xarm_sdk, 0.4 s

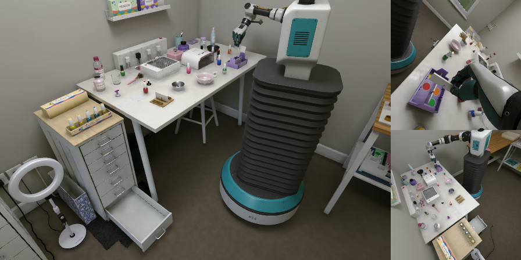R 380 -554 882, 11 7 -99, 35 93 10, 0, tips 15 40 124, 24 54 126, 6 54 125, -10 43 56, -22 42 51. Base. Camera 55 1178 1456, 28 -73 -62, -93 -36 1
arm.set_servo_cartesian([380.5, -554.3, 882.0, 174.1, 4.5, 159.2])
arm.set_gripper_position(0)
arm.move_thumb(15.0, 39.6, 124.5)
arm.move_index(24.4, 54.4, 125.6)
arm.move_middle(6.1, 54.3, 125.1)
arm.move_ring(-9.8, 42.9, 56.2)
arm.move_little(-21.9, 42.0, 51.2)
base.move(0.0, 0.0, 0.0)

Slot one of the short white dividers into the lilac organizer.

arm.set_servo_cartesian([379.7, -556.7, 870.7, 174.1, 4.5, 160.3])
arm.set_gripper_position(4)
arm.move_thumb(15.7, 48.9, 121.5)
arm.move_index(23.4, 50.4, 124.2)
arm.move_middle(5.7, 48.7, 122.4)
arm.move_ring(-9.9, 42.3, 55.8)
arm.move_little(-21.5, 42.0, 51.2)
base.move(0.0, 0.4, 0.0)
